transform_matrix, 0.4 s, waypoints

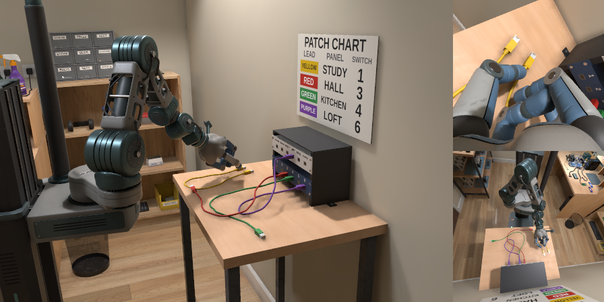R 507 164 901, 71 29 -64, 37 -93 0, 17, tips 0 -18 158, -15 0 129, 0 18 157, 23 0 97. Base. Camera 234 -1149 1372, 18 94 -30, 98 -20 -4
matrix: 0.597 0.373 0.710 0.507 0.240 -0.928 0.286 0.164 0.766 0.000 -0.643 0.901; gripper: 0.017; thumb: 0.000 -0.018 0.158; index: -0.015 0.000 0.129; middle: 0.000 0.018 0.157; ring: 0.023 0.000 0.097
base: 0.000 0.000 0.000

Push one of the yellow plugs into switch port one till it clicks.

matrix: 0.595 0.380 0.708 0.535 0.245 -0.925 0.291 0.176 0.765 0.001 -0.644 0.879; gripper: 0.016; index: -0.018 0.000 0.127; ring: 0.024 0.000 0.098
